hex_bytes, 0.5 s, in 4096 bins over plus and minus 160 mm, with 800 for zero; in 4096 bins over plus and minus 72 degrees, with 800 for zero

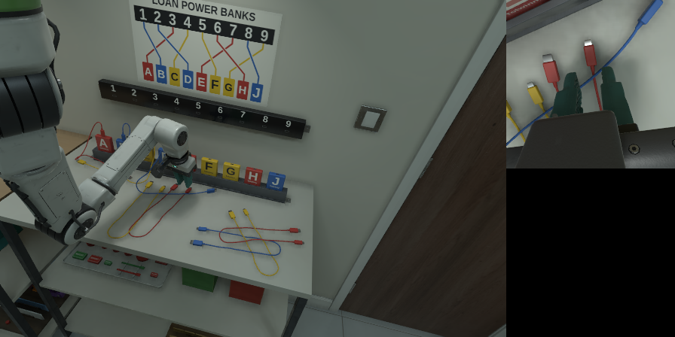R -163 627 760, 9 97 24, 92 1 -38, 24. Base. Camera 1549, 7 58 81, 99 -13 0

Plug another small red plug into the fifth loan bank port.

7F98098AD7FC7FA7FFBF5800800800
